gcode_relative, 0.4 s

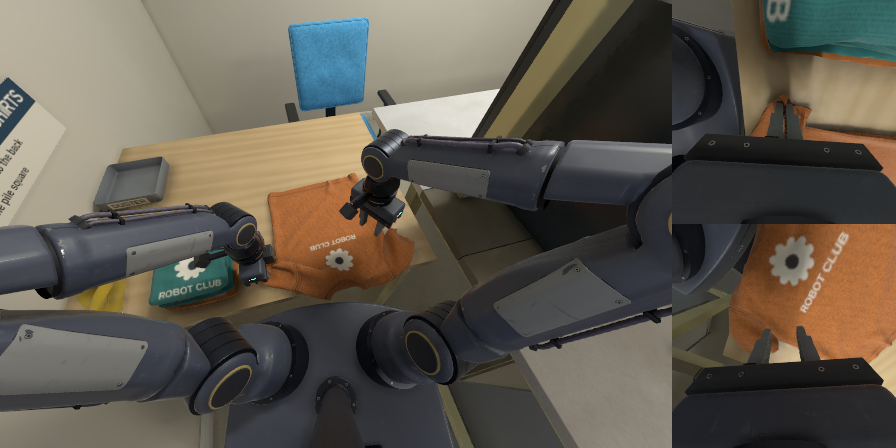R 326 -119 103, -1 0 -100, 74 67 -1, 35. L 251 162 24, -5 0 -100, 98 17 -5, 3. Base. Head -5 58. Camera 40 -6 586, 53 -5 -85, -9 -100 0

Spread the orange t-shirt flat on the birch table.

T1 G91 G1 X47.8 Y55.4 Z4.3 A0.0 B-0.2 C15.1 S38.2
T2 G91 G1 X0.4 Y0.2 Z-0.2 A0.0 B0.0 C0.0 S0.0
